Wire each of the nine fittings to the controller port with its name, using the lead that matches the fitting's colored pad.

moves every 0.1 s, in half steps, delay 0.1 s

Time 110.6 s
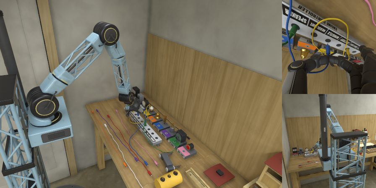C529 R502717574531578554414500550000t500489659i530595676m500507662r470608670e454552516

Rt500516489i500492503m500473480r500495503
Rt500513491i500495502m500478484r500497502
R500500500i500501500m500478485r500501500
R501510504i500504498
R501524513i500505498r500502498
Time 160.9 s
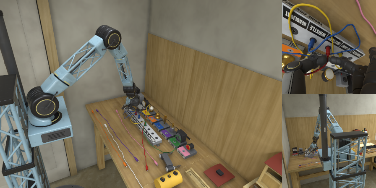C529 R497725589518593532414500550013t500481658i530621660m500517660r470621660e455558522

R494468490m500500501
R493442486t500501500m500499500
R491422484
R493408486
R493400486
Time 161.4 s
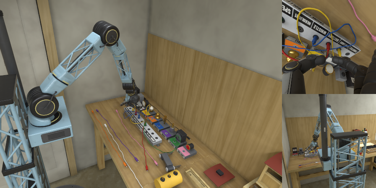C529 R495712586519593532414500550015t500480658i530625657m500518660r470624657e451547512

R498410473496498499500
R509432445492496498500
R517464418486494497500
R521492398478490497500
R521512392472484496500
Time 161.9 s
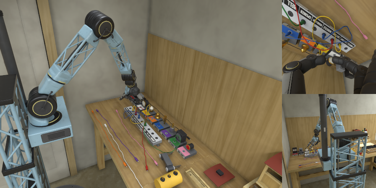C529 R497695573520594526412505547015t500480658i530625657m500518660r470624657e448536495

R520520394468480495500
R522522396466478496500
R520522402464478496500
R519522408464478498500
R516520413464478498500
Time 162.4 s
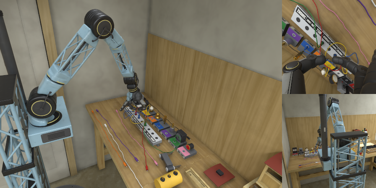C529 R502700547521598503406519527015t500480658i530625657m500518660r470624657e450536492

R517518416466478498500
R517518418465476500500
R516518422465476500500
R515516424465478502500
R515516424465478502500
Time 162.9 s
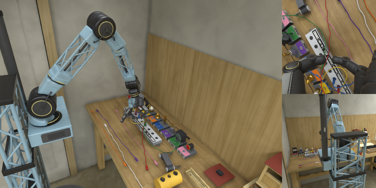C529 R506704525523595480403523500015t500480658i530625657m500518660r470624657e452539494

R516516422464478504500
R516518422464478504500
R516518422464480506500
R516518420463480508500
R517518418463480508500
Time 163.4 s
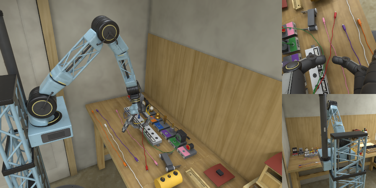C529 R510708505524587457404515476015t500480658i530625657m500518660r470624657e457545498

R516520413463482508500
R517522409463484510500
R520524404462486512500
R521530398464488512500
R520536404471492512500
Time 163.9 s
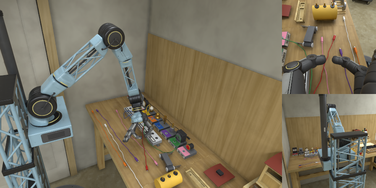C529 R514713482525572436409495460015t500480658i530625657m500518660r470624657e465556502

R518542414477496509500
R513548435484498507500
R507554463e536554506
R503544486e523540507
R501522496e512520503
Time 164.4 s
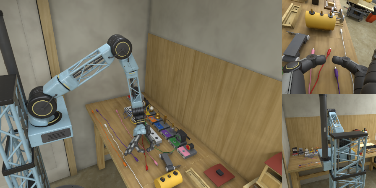C529 R517724465522564426410483459015t500480658i530625657m500518660r470624657e474569503

hold
R498500500
hold
hold
hold
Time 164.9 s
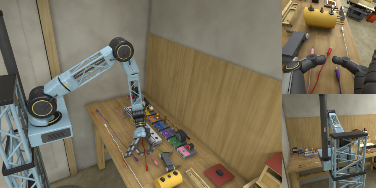C529 R517726465523564426410484459015t500480658i530625657m500518660r470624657e475569503

R500524482500492500500
R502550466498484500500
R503564462498482500500
R504558474500486500500
R501548486
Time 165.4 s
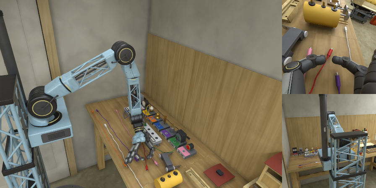C529 R518735459529563428415484451015t500480658i530625657m500518660r470624657e479578506

R499538494
R500522498
hold
Rt500499501
hold
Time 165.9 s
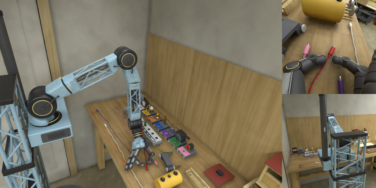C529 R518741458531564429415484449014t500481657i530625657m500518660r470624657e480582507

hold
Rt500502501m500496500
Rt500504501m500495500
Rm500495500
Rt500504500m500495500
Rt500504500m500495500
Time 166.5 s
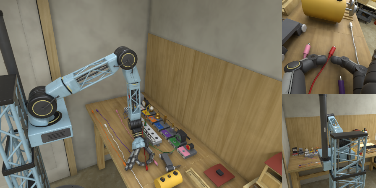C529 R518741458531564429415485449007t500483658i530625657m500513660r470624657e480582507

Rt500504500m500495500
Rt500504500m500495500
Rt500504500m500500499
Rt500504500m500501500
Rt500504500
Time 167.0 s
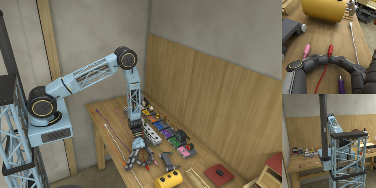C529 R518741458531564429415484449000t500487658i530625657m500509660r470624657e480582507

Rt500504500
Rt500505500
hold
Rt500505499
R498500498t500504497i500499501m500491495r500499501
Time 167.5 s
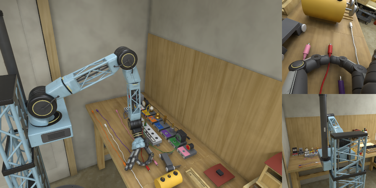C529 R518741458531564429415484449000t500491659i530625657m500511661r470624657e480582507

R498494498t500513490i500496503m500476484r500494505
R498486498t500520483i500492506m500465472r500493506e498488489
R500478500t500522482i500493506m500464470r500492506
R500472500t500519485i500492506m500468475r500492506
R500464502t500516488i500492506m500472480r500492506
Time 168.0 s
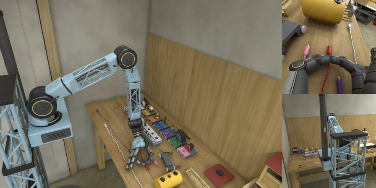C529 R518738457531563429415484449000t500492658i530618663m500510661r470617663e479579506

R498450500t500513490i500492506m500477484r500492505
R500434500t500511492i500492505m500480487r500492505
R500440500i500492505r500492505
R500468500i500492505r500492505
Rt500513491i500492504m500478485r500492505
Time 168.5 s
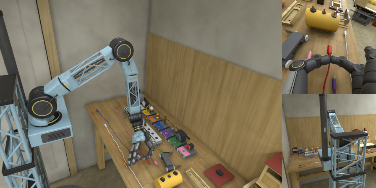C529 R518725458531564429416484449000t500491658i530605671m500510661r470605671e474567503

Rt500512492m500480487r500492504
R500500500r500495502
Ri500496502
Ri500496502r500498501
R494492507
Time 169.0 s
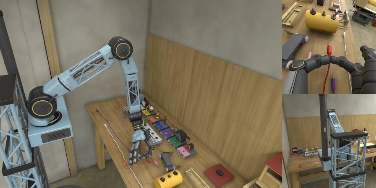C529 R518725458530563429416484449000t500491659i530597675m500510661r470596676e474568503

R478470526
R462450551
R451446573e455452518
R449454587t500513490m500477484e455460525
R448464593t500516488m500474481e458470529
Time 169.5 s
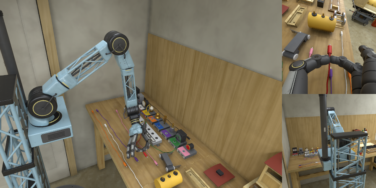C529 R510716469531564429416484449000t500491659i530595677m500510661r470595677e465558507

R449470597t500518486m500470477
R451476599t500520484m500467474
R452480602t500522482m500465470
R452480602502498500500t500524481m500463468
R453478600508498502500
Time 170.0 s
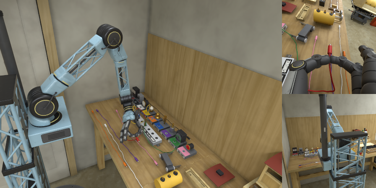C529 R498709494531563429416484449000t500492658i530595677m500510661r470595677e455554517

R453476598514498503500t500523481
R457476599522502503500t500522482i500499500m500464470r500499500
R463474600526506504500t500523480m500462467
R467476601530510505500e481466473
R473478602534512506500i500501500r500501500
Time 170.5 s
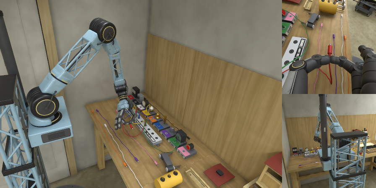C529 R487703520529574440415491448000t500492658i530594677m500510661r470593677e447546516

R479480602536514506500
R484482599537516507500
R489486594537518507500
R494490591537518508500
R496492589537518508500
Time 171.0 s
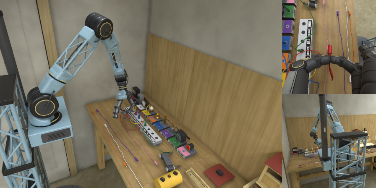C529 R481699545519590462409501458000t500492658i530595677m500510661r470595677e445541510

R498494588537518508500
R501496586535520508500
R499498586535520508500
R500500588535520508500
R498500590537520508500
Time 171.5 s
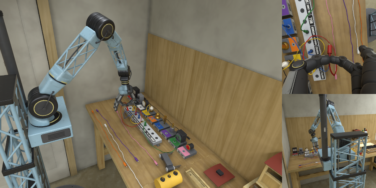C529 R480698569508599487403505475000t500492658i530595677m500510661r470595677e449542506

R499500592537522508500
R497502596536522506500
R495504601536522506500
R492506605534520504500
R492506607532520503500
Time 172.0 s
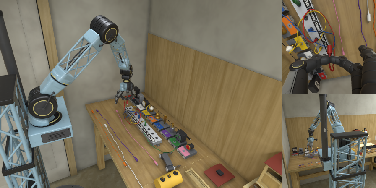C529 R478698594503599516400504495000t500492658i530595677m500510661r470595677e453546507

R490508608531520501500
R489508610529520500500
R489510610527518500500
R489510610525516499500
R489512610523516499500
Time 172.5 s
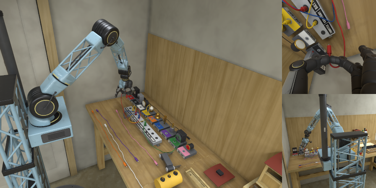C529 R475700622506593537401502512000t500492658i530595677m500510661r470595677e451553520

R487514610521514497500
R492518609519512496500
R498526606517512496500
R508536598515510497500
R515546586513508499500
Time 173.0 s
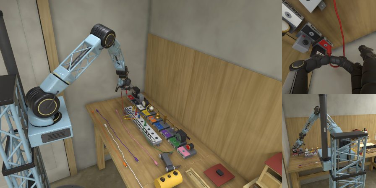C529 R473705650512586550403500523000t500492658i530595677m500510661r470595677e443563539

R527552563509506498500
R533554542
R533548526
R527538514
R517520506t500523481m500463468
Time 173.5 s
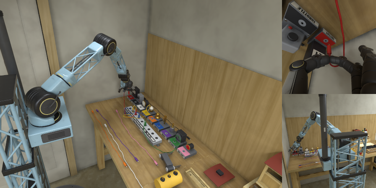C529 R479717663514584553403500526000t500492658i530595677m500510661r470595677e446578548

Rt500521484i500498501m500466473r500498500
Rt500518487i500495502m500470478r500495502
Rt500515489i500494502m500475482r500494502
R500500498t500512491i500497501m500479486
Rr500500499
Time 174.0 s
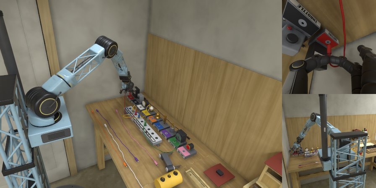C529 R480718664515583553403500526000t500492659i530590678m500510661r470590678e446579548

Ri500503499r500503499
R500500498i500503498r500504498
Ri500503498r500504499
hold
R500500500i500502499
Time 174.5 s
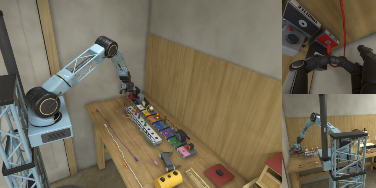C529 R480718664515583553403500526000t500491659i530593677m500510661r470594677e446579548

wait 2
R500500500
R503506505
R508514512
R509520514
R509518514
